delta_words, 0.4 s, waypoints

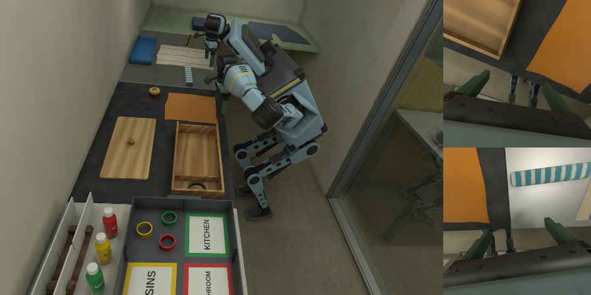R 25 705 1661, 0 100 0, -25 0 97, 110. L 96 729 1232, 0 100 0, -25 0 97, 110. Base. Camera 874, 9 62 78, 99 -14 0

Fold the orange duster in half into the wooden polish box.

R left 3 down 6 near 6 ccw 3 close 42 L left 5 down 5 away 3 ccw 4 close 44
